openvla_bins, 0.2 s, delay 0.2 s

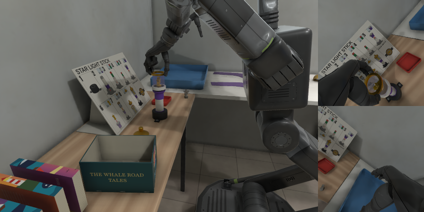R 185 -408 1146, 4 92 39, -96 -8 28, 96, tips 15 -12 123, 21 106 124, 4 106 125, -13 107 122, -28 104 102. L -3 -145 853, 3 92 39, 85 18 -50, 54, tips 15 -12 124, 24 -81 125, 6 -81 125, -10 -43 56, -22 -41 51. Base. Camera 415, -3 -92 -39

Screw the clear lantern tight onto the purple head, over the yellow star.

128 128 128 128 128 128 255 128 128 128 128 128 128 128 128 128 128 128 128 128 128 128 128 127 129 131 189 154 105 128 128 128 128 128 128 128 128 128 128 128 128 128 128 128 128 128 128
